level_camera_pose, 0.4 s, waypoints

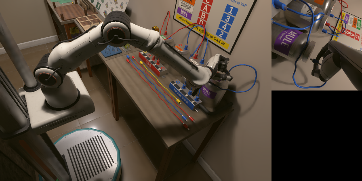R 525 620 734, 96 27 3, -4 1 100, 3, tips 25 48 154, 26 81 157, 9 64 89, -14 61 79, -31 60 72. Base. Camera 866, 2 72 69, 100 -2 0
R631655433596527503496501600003t500500500i500500500m500500500r500500500l500500500 B500500500

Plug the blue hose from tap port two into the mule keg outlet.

R631658433596527503496501600000t501506498i501493497r500501499l501500500
